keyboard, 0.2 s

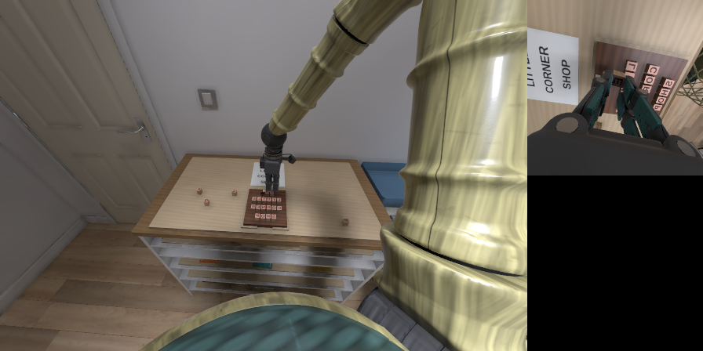R 37 515 528, 1 100 -1, -17 -1 -99, 19. Head -22 41. Camera 620, 0 66 75, 100 0 0

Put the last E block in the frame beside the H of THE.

> a35 f5 w12 q4 x19
